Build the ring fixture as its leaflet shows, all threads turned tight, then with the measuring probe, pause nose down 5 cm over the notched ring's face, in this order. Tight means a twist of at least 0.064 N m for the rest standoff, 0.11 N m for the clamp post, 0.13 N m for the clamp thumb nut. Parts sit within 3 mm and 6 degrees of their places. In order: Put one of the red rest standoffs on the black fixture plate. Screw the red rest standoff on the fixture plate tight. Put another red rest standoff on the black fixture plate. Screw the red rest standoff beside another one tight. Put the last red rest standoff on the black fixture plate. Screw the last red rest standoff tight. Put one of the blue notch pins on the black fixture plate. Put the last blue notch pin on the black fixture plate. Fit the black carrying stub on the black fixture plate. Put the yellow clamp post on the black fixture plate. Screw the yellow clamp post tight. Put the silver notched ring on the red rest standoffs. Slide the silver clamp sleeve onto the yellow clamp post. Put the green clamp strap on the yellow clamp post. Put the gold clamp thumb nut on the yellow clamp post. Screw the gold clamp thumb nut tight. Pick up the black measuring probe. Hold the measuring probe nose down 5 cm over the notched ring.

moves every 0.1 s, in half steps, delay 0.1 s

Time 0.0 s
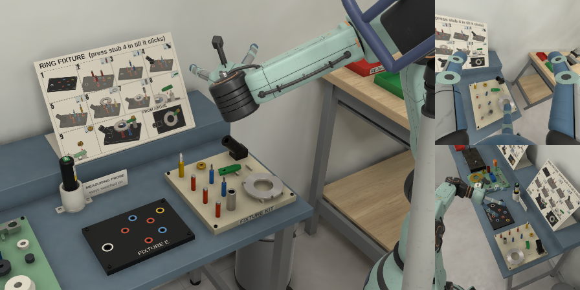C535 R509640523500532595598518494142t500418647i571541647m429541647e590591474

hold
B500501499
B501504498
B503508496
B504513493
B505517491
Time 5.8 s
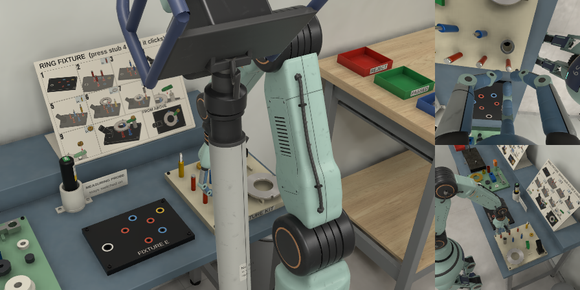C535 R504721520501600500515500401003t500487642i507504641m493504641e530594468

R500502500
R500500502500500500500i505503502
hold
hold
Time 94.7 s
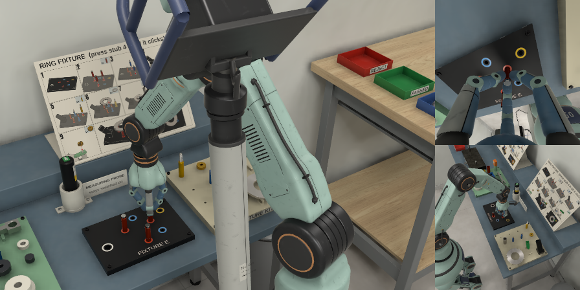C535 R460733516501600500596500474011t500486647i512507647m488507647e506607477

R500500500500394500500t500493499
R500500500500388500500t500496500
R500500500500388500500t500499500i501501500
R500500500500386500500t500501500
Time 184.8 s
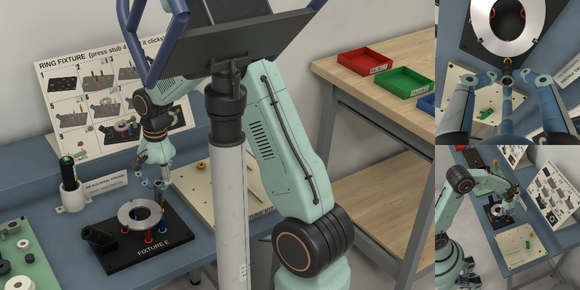C535 R466723526501600499447502585021t500481646i516509646m485509647e511605479

R500532500
R500532500
R500526500
R500514500
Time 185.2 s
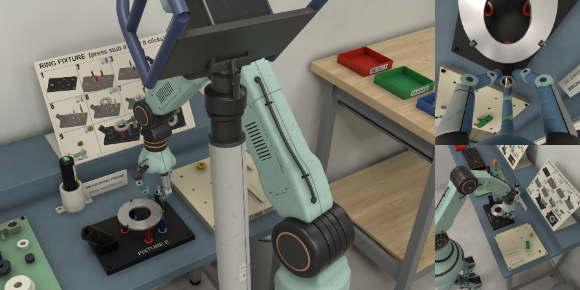C535 R466730526501600499447502585021t500481646i516509646m485509647e509607481

R500506500
R500502500
hold
Rt500510496i487494494m513492493
Rt500508497i489495495m510494495
Rt500503499i496498499m504498499
R500502500t500499500i501500500m499501500
Rt500497500i503502500m497502500
Rt500495500i504503500m496503500
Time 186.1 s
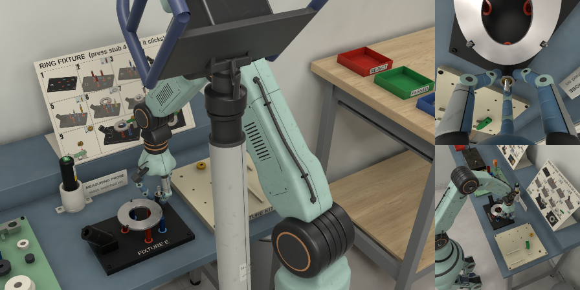C535 R466731526501600499447501585024t500479647i517510647m483510647e508608481

Rt500491500i508505500m491505500
Rt500494500i506503500m493504500
Rt500497500m496502500
R500498500
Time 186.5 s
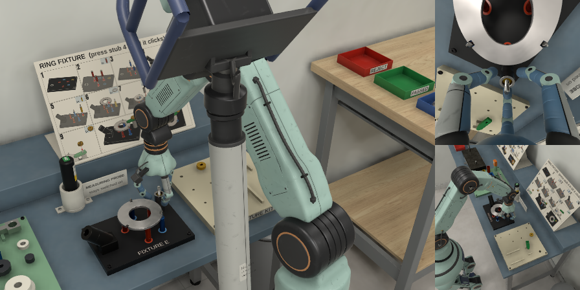C535 R466731526501600499447501585040t500472647i524514646m476514647e508608482

R500488500
R504474503502506502500
R516456512507526505500
R534444527513550510500
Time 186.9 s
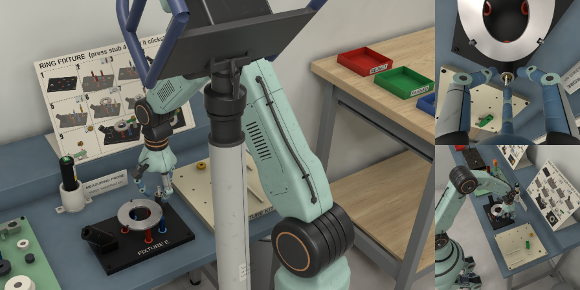C535 R467726528499600501455498589040t500472647i524514646m476514647e511605479

R556450549517572519500
R572466563523584524500
R581484570521586525500
R580494572515586524500
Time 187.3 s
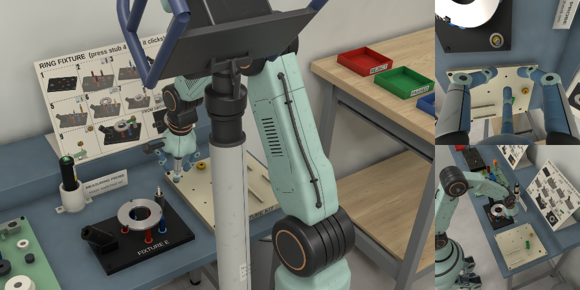C535 R481718540489597520514482597040t500472647i524514646m476514647e523598474

R580502572503586519500
R578508574494586513500
R576518576485588504500
R572530571480586497500
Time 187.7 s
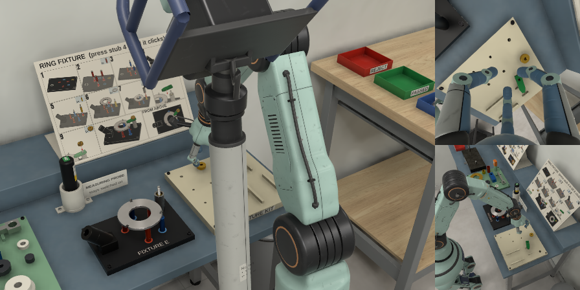C535 R498719556494597523572489568040t500472647i524514646m476514647e526601482

R560546559481584493500
R542556543483578489500
R521550523489552490500
R507534509497526495500
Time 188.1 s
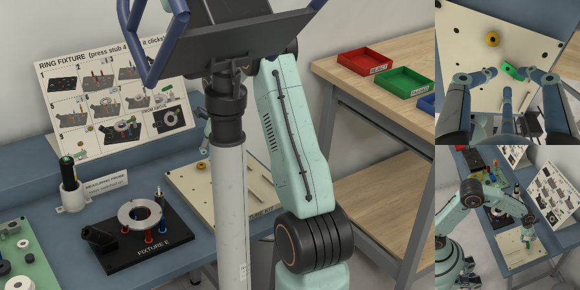C535 R509730566508599509597490522040t500472647i524514646m476514647e524612496

R500516500
hold
hold
R500500500
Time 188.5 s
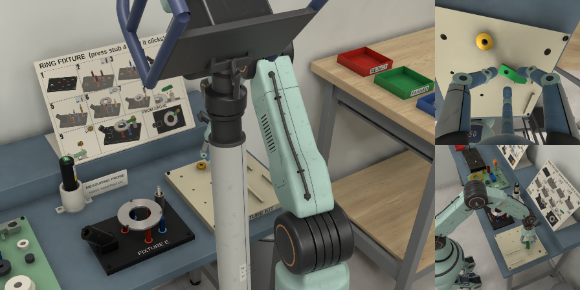C535 R509732566509599509598490518040t500472647i524514646m476514647e523613497

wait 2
R500508500
R500516500500500498500
R500526500
R498530500
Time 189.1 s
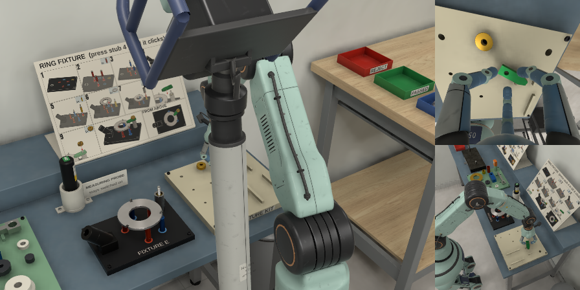C535 R509734566510599509598489518040t500472647i524514646m476514647e523615499

R500526500
R500518500
hold
R500504500
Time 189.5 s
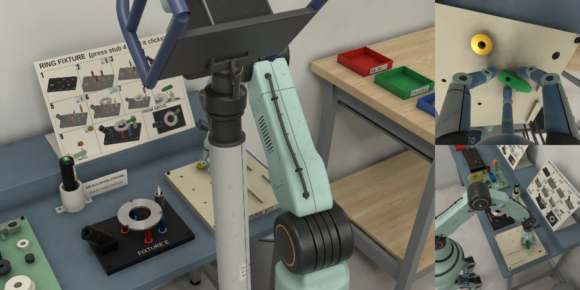C535 R509739566510599509598489518040t500472646i524514646m476514647e522617500

hold
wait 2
Rt500504501i496498500m505497500
hold
Rt500504500i496498500m505497500
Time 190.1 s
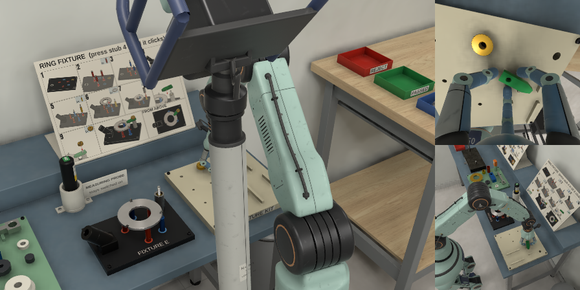C535 R508739566509599509598489518033t500475647i522513647m479512647e522617500

Rt500505500i496498500m505497500
Rt500505500i496498500m505497500
Rt500505500i496498500m505497500
Rt500499500i498499500m501500499
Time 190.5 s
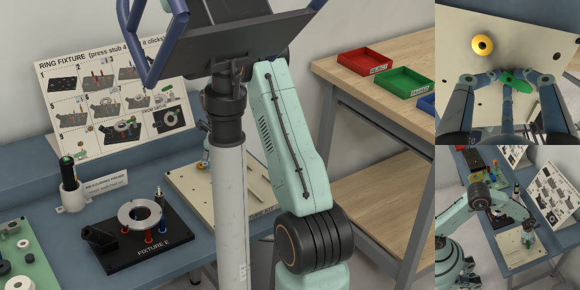C535 R508739566509599509598489518025t500480647i519511647m483510647e522617500

Rt500502499i496497498m505497497
Rt500506497i491495495m509495495
hold
R502496500
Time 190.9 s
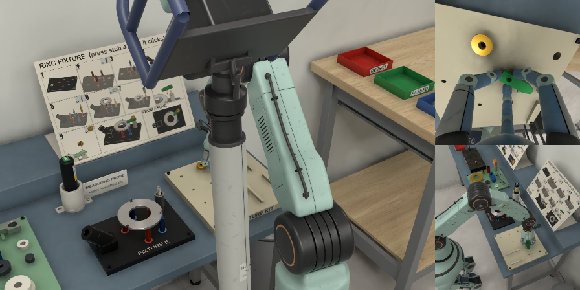C535 R509739566510599509598489518021t500482645i518509646m484508646e522617501

R502486500i492497497m509497496
R498472498498490500500t500503499i492498497
R495460495496474497500
R487452490495450495500
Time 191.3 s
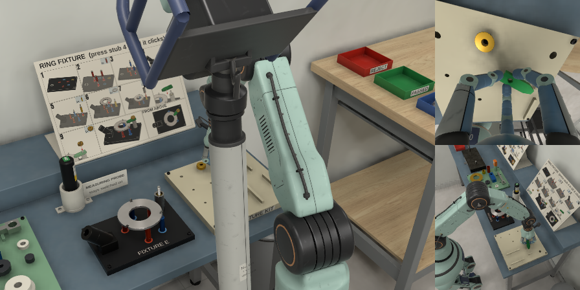C535 R508734565509599509596488527020t500483645i517509646m484508646e523614498

R480452483493420491500m509498497
R475456476491402491500
R470464471490394488500
R466472469488394488500m510498496
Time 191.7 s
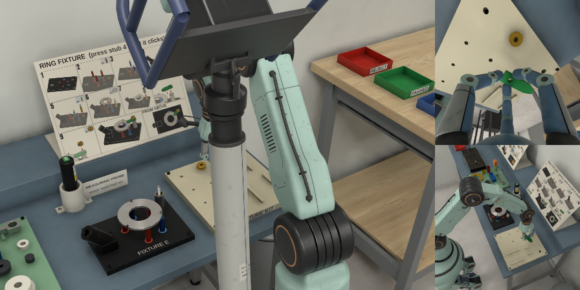C535 R503724561510599510555486582020t500483645i517509646m484508646e522608491

R462474466488392488500i491498497
R461478466489392490500
R461482464489392490500
R461488462490392488500
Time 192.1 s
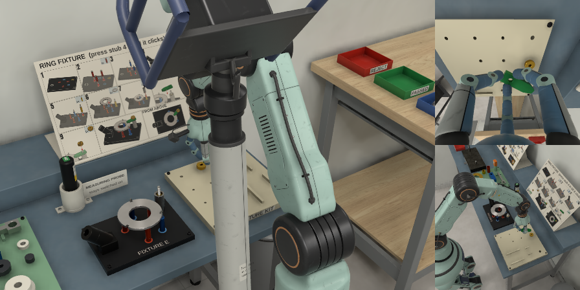C535 R495719553511599510476493597021t500483645i518509646m484509646e520605485

R461488464490392488500t500502499
R461490464489394490500i490498496
R461492462491392491500
R459494462491392491500
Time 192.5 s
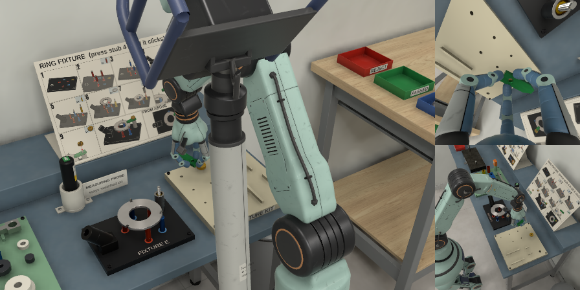C535 R486717545510599512413503548021t500483645i518510646m484509646e518603480

R459496462489394490500
R459496464489392490500
R459496462489392490500
R461498462491394493500t500501500
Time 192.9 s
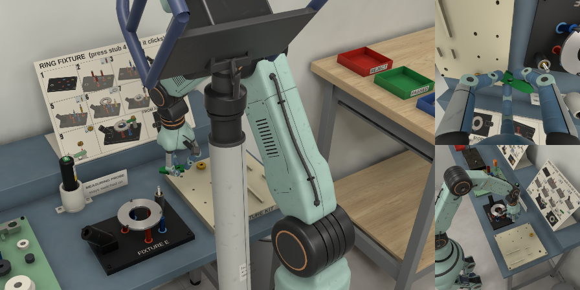C535 R477716537508599511406511469021t500483645i518510646m484509646e516601476

R461498462491396493500
R461498464491410493500
R459500464493432495500i490499496
R468508471496458497500
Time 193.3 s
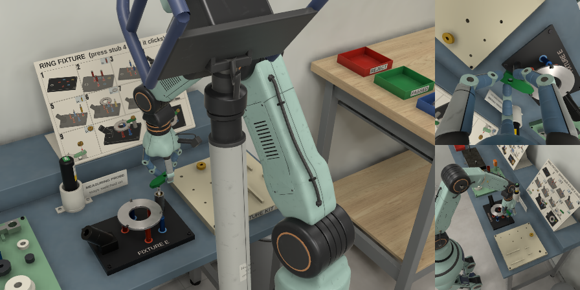C535 R468716528506599510446512416021t500483646i517510646m484509646e513601474

R484518484m510498496
R495518493
R498510500
hold
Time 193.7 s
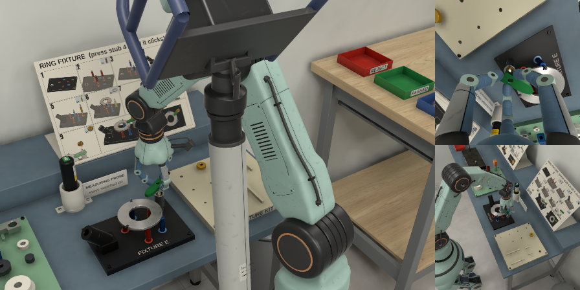C535 R466719526506599510453511413021t500483645i517510646m484508646e512602474

hold
R500498500500498500500
hold
R500500500m511499496
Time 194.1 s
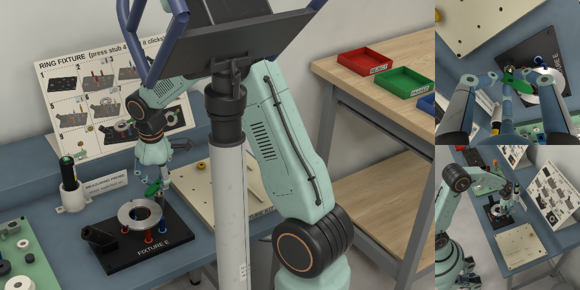C535 R466719526506599510453511412021t500483645i517510646m484508646e512602474

hold
Rt500501500
R502500502498498502500
R503502507497494504500
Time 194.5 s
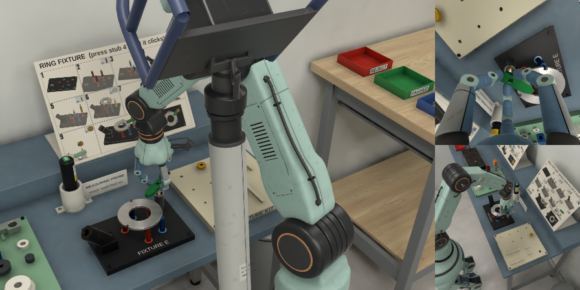C535 R466719526505599509454511412021t500483646i517510646m484509647e512602474

R503504508497494506500
R503504505
R502508500
R500512498
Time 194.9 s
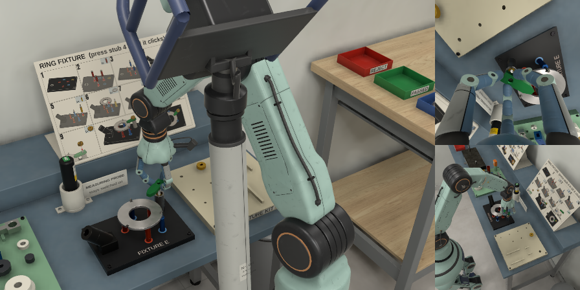C535 R466720527503600508456508411021t500483646i517510646m484509647e512602475

R500518500
R500524500
R500524500
R500520500
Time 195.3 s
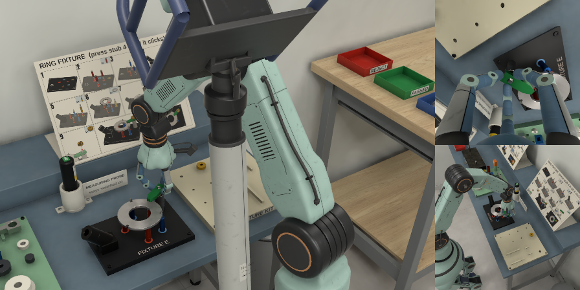C535 R466725527503600508456508411021t500483646i517510646m484509647e510604477

R500514500
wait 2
Ri493499498m508499497
Rt500500499i498500499m503500499
Rt500499500i501501500m499501500
Rt500497500i503502500m497502500
Rt500495500i504503500m496503500
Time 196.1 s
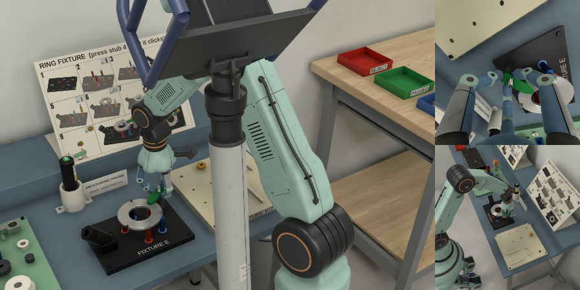C535 R466727527503600508456508411023t500482646i519510646m483509647e510605478

Rt500490501i508505501m491506500
Ri505503501m493504500
Rt500494501
hold
